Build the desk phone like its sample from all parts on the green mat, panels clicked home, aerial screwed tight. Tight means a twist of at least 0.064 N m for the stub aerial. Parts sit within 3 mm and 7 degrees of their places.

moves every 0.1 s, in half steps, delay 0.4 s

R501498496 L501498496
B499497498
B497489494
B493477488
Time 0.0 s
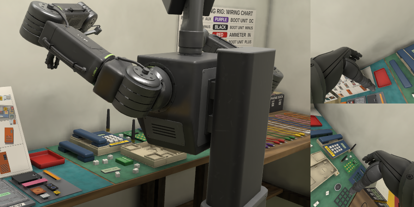C512 R522566655500600500417500555080t513490603i518589604m503589605r489590602l476588586e606554621 L426550601500600500583500445081t513510603i518411604m503410605r489410602l476412586e432512513

B489466481
B486456475
B483449471
B482444469
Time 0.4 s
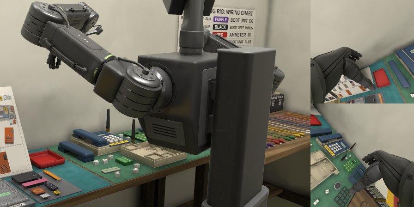C512 R525565656500600500417500556080t513490603i518589604m503589605r489590602l476588586e608554622 L428550603500600500583500444081t513510603i518411604m503410605r489410602l476412586e433512515

B481442468
B481442468
B482445469
B484450472
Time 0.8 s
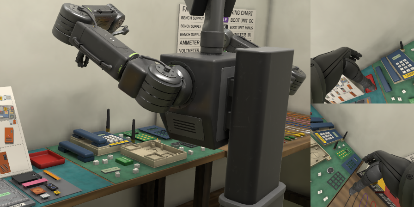C512 R552566670500600500422500562080t513490603i518589604m503589605r489590602l476588586e629555628 L452550624500600500578500438081t513510603i518411604m503410605r489410602l476412586e447512532

B486458476
B489467482
B493478488
hold
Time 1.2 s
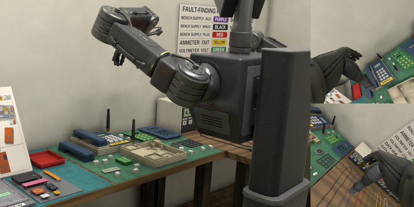C512 R586566683500600499428500569080t513490603i518589604m503589605r489590602l476588586e659554634 L482550646500600500572500431081t513510603i518411604m503410605r489410602l476412586e469512555

hold
hold
hold
hold
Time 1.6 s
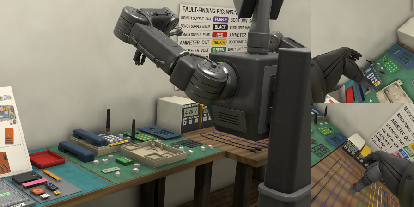C512 R604566688500600500431500572080t513490603i518589604m503589605r489590602l476588586e677554637 L499550657500600500569500428081t513510603i518411604m503410605r489410602l476412586e483512568

hold
hold
hold
hold
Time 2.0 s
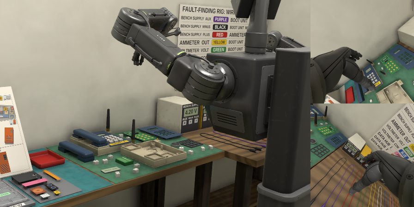C512 R603565687500600500431500572080t513490603i518589604m503589605r489590602l476588586e677554636 L497550656500600500569500428081t513510603i518411604m503410605r489410602l476412586e484512568

hold
hold
hold
hold
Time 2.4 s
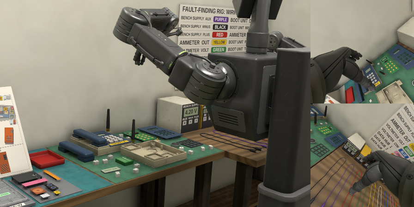C512 R604566688500600500431500572080t513490603i518589604m503589605r489590602l476588586e677554636 L498550656500600500569500428081t513510603i518411604m503410605r489410602l476412586e484512569

L488502475t500498501i500502501m500502500r500502500l500501501e490490480
L477504451500502500500t500493501i500507501m500508500r500508500l500506503e478478453
L462508420500504500500t500489501i500512501m500512500r500512500l500509504e468460419
L450510395500504500500t500487500i500512500m500512500r500512500e467448392
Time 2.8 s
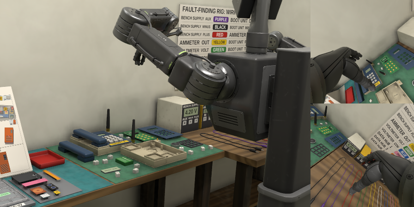C512 R604566688500600500431500572080t513490603i518589604m503589605r489590602l476588586e677554636 L498550656500600500569500428081t513510603i518411604m503410605r489410602l476412586e484512569

L443512380500504500500t500488500i500511500m500512500r500512500l500506503e470446374
L439514371500506498500t500498500i500500499m500501500r500506500l501506502e466466367
L437514368498506498500t500489500i500506500m500504500r500506500l501508502e458494366
L437516368498506498500t500497500i500502500r500502500l500504501e454518363
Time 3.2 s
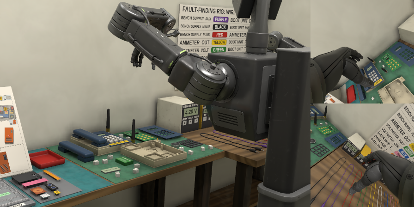C512 R604566688500600499431500572080t513490603i518589604m503589605r489590602l476588586e677554636 L494551649500600500568500427068t513501605i518421606m503420605r490420602l476419589e481509562

L435516368498506500500t500496500i500505500m500505500r500503500l500503500e458534364
L437516368t500495500i500504500m500502500e467544362
L437516368498506500500t501483497i500509499m500504499e475554359
L437516368t500498500i500502500m500501500
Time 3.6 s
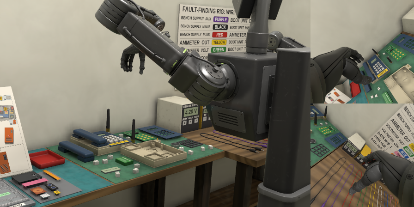C512 R604566688500600500431500572080t513490603i518589604m503589605r489590602l476588586e677554636 L484553628500600501566501424050t513491605i518429605m503427605r490430602l477428592e475502541

L437520368498506500500t500506500i500498500m500501500
L437526370t499510501
L441546379498506502500
L447568391498506502500
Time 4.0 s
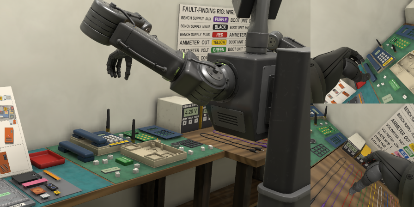C512 R604566688500600500431500572080t513490603i518589604m503589605r489590602l476588586e677554636 L474556607500600501563501422034t513480604i518436605m503432605r490431602l477430592e469509517

L459596415498506500500
L472616440498506500500
L486632467
L495638483498506500500
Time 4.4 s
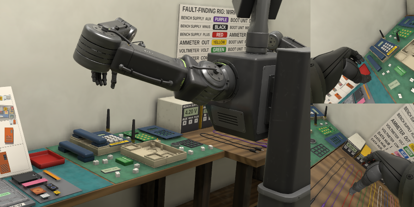C512 R603566687500600500431500572080t513490603i518589604m503589605r489590602l476588586e677554636 L464561586500600501561501420045t513489605i518432605m503432605r490431602l477430592e469523494

L499636492
L501628496500506500500
L503606496e492524509
L503580496e493520507
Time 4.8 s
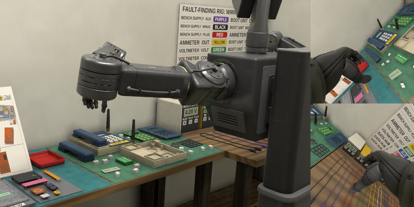C512 R603565687500600500431500572080t513490603i518589604m503589605r489590602l476588586e677554636 L459581577500600500558500419045t512489605i518432605m503432605r490432602l477430592e472539482

L502546498e495514505
hold
L500506498
hold
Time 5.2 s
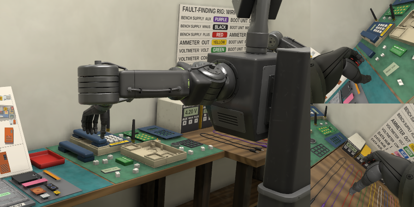C512 R603566688500600500431500572080t513490603i518589604m503589605r489590602l476588586e677554636 L459601576501600500556499417045t512489605i518432605m503432605r490432602l477430592e471543482

L500500498
hold
hold
hold
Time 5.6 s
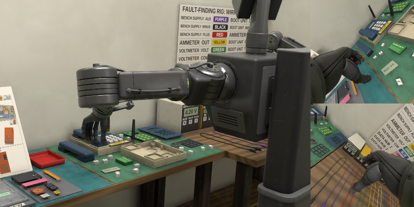C512 R603566688500600500431500572080t513490603i518589604m503589605r489590602l476588586e677555637 L459605576500600500556500417045t512489605i518432605m503432605r490432602l477430592e471545483

R498500498
R494504499500500502500
R490510498
R484514499497498504500e492512509
R478518498497498506500e490518510
R470522496495498507500e487522514
R464526497495498507500e485522517
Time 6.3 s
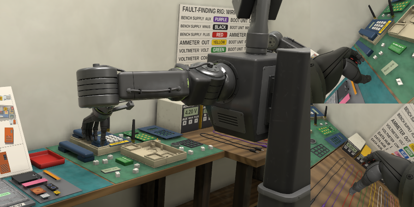C512 R603566688500600500431500572080t513490603i518589604m503589605r489590602l476588586e677555637 L459606576500600500556500417045t512489605i518432605m503432605r490432602l477430592e471545483

R456530496495496507500e482522521
R450532495495494507500e479524525
R445532492495494507500e477524526
R439532489496494509500e473522527
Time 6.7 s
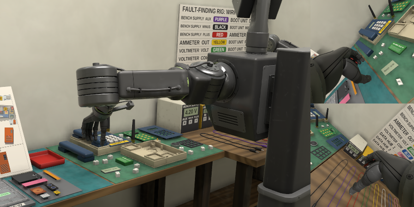C512 R599569687497600497430500572080t513490603i518589604m503589605r489590602l476588586e676557638 L459606576500600500556500417045t512489605i518432605m503432605r490432602l477430592e471544483

R434532486497492508500e472520529
R430532483497490508500e470518531
R426532480497490506500e467512535
R427532476499490506500e463510534
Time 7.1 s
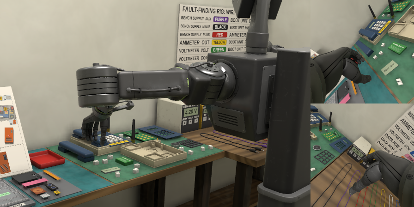C512 R590575687493600494428500569080t513490603i518589604m503589605r489590602l476588586e672560642 L459606576500600500556500417045t512489605i518432605m503432605r490432602l477430592e471545483

R427530474499490504500e465506534
R432530473502490502500e463500534
R436528474502490502500e466496532
R440528473504490501500e468492531
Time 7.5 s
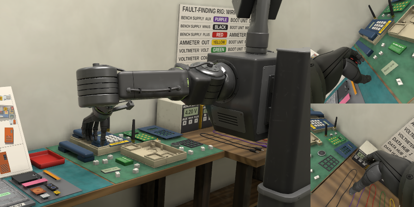C512 R578580684491599491425499566080t513490603i518589604m503590605r489590602l476588586e667563647 L459605576500600500556500417045t512489605i518432605m503432605r490432602l477430592e471545483

R446528474504490499500e466488530
R454528475504490499500e473484525
R463528479505492497500e480476523
R473530481505494497500e482472519
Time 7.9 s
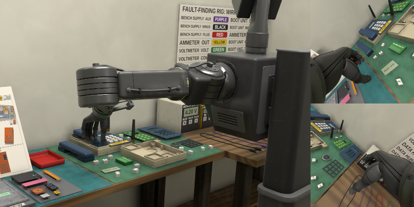C512 R567586680490599491421498561080t513490603i518589604m503590605r489590602l476588586e661562653 L459606576500600500556500417045t512489605i518432605m503432605r490432602l477430592e471545483

R481530484507496495500e485468517
R488528488507498495500e492472513
R496528491e492470509
R501528492505500495500e497472508
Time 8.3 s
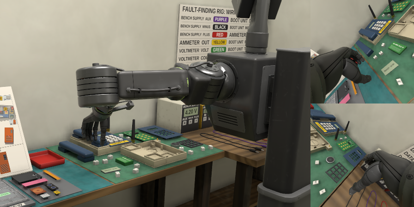C512 R559590676493600493418498557080t513490603i518589604m503590605r489590602l476588586e656560658 L459606576500600500556500417045t512489605i518432605m503432605r490432602l477430592e471545483

R507528495e499474504
R511528496503502494500e499478504
R513526498503502496500e502478502
R514524499503504496500e502482500
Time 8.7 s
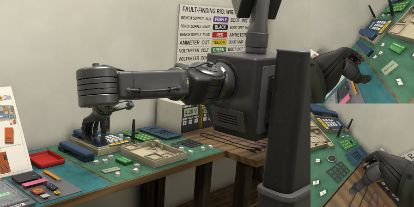C512 R557595675495600497417498556080t513490603i518589604m503590605r489590602l476588586e654555660 L459606576500600500556500417045t512489605i518432605m503432605r490432602l477430592e471545483

R516522499e504484499
R516520499503504496500e504486501
R514516499e504488499
R514514501e504490501
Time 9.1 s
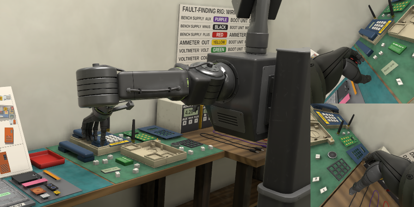C512 R558600674498600499418499557080t513490603i518589604m503590605r489590602l476588586e654551661 L459606576500600500556500417045t512489605i518432605m503432605r490432602l477430592e471545483

R512512500500502498500e504492499
R510510500e504496499
R508508499500502500500e502498500
Re504498499
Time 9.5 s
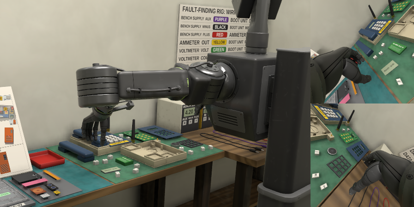C512 R561603675499600500419499558080t513490603i518589604m503590605r489590602l476588586e655548660 L459606576500600500556500417045t512489605i518432605m503432605r490432602l477430592e471545483

R504502499
hold
hold
hold
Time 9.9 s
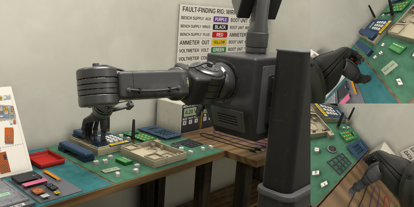C512 R562605675500600500419500559080t513490603i518589604m503590605r489590602l476588586e656547660 L459606576500600500556500417045t512489605i518432605m503432605r490432602l477430592e471545483

hold
R503498496
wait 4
Lt500501500i500498500
Lt500506501i501493502m500496501r500506498l500502500
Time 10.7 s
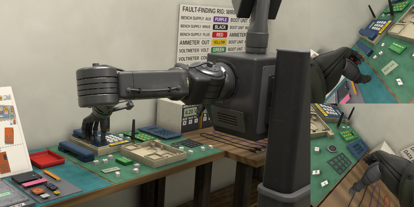C512 R563605675500600500419500559080t513490603i518589604m503590605r489590602l476588586e656547659 L459606576500600500556500417045t512489605i518432605m503432605r490432602l477430592e471545483

Lt500513500i501485501m501489501r501523489l502517498
Lt500517499i502485499m501483500r501531472l505534484
Lt500515498i502487497m502483499r502526462l505534466
Lr501512468l502519465
Li500496499r500503482l500504477
Li500499500r500500493l500499492
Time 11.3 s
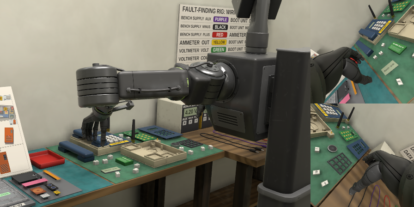C512 R563605674500600500419500559080t513490603i518589604m503590605r489590602l476588586e656547659 L459606576500600500556500417058t512496605i518424607m504427606r490441599l478435592e471545483

hold
Li500502501m500501500l501499497
L507502507500514500500t500494501i500510501m500507500r500500499
L518506522500534500500t500489501i500515501m500512500
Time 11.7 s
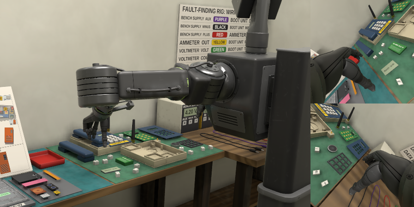C512 R563605674500600500419500559080t513490603i518589604m503590605r489590602l476588586e656547659 L459606576500600500556500417081t512510603i520411604m505411605r491467558l482469554e471545483

L530514538500556500500t500488501i500512500m500512500
L540520550502572500500t500490501i500501500
L543526555502582500500t500489501i500504500m500505500r500499499
L544530557502586500500t500499500i500503500m500502500r500499500e469498569
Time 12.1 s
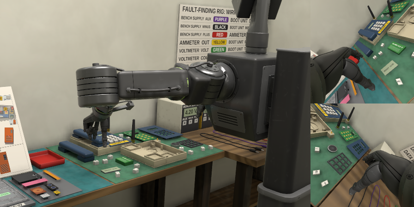C512 R563605674500600500419500559080t513490603i518589604m503590605r489590602l476588586e656547659 L460606577501600500553500415078t512507604i520418606m506415605r491467556l482467550e471545483

L546530559502588500500t500499499i500504500m500504500e467502577
L546530559502588500500t500496500i500503500m500504500
L548530560502588500500t501480498i499509500m500511499r500500498l500500498
L546530559502588500500t500498500i500501500m500502500r500501500l500500501
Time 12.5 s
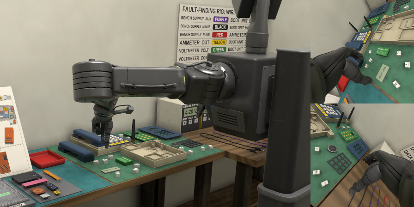C512 R563605674500600500419500559080t513490603i518589604m503590605r489590602l476588586e656547659 L466609585500600499515499401055t512493605i520426606m506425605r491466555l482467550e467543489

L546532557502586500500t500505500i500497500m500498501r500500501l500500501
L543536553502582498500m500495501l500500501
L535544541502564498500t500505500
L522552526e498532565
